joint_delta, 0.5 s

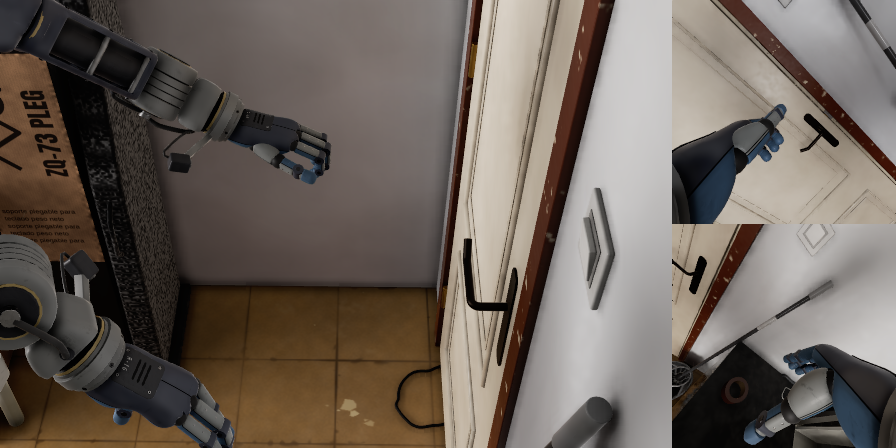R joints -31 4 -7 109 -24 35 40, 644 30 462, 0 0 -100, 100 0 0, 81, tips 13 -10 103, 18 89 104, 3 90 105, -11 90 102. L joints 60 27 10 112 97 36 -126, 640 475 337, 38 -3 -92, -92 -14 -37, 0, tips 54 -81 67, 19 -68 88, 4 -71 93, -11 -66 89. Torso joints 649. Camera 901 -375 1246, -16 65 -75, 97 23 -1

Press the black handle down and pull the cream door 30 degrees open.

L431670524410800537260500t500500500m500500501r500500500
